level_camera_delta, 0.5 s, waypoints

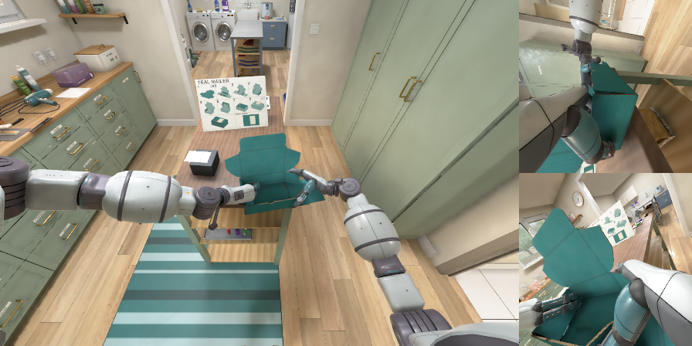R 124 654 517, -90 39 -21, -22 1 98, 119, tips 21 -31 142, 30 148 142, 6 146 144. L -65 656 513, -3 63 78, -99 9 -11, 33, tips 21 -30 153, 30 -84 155, 6 -83 155. Base. Head 0 47. Camera 1546, 0 73 68, 100 0 0

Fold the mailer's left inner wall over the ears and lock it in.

R496502499499500500500t501506503i500496502m500499501 L500500500500500500485t501494499i500501500m500500500 B500500500
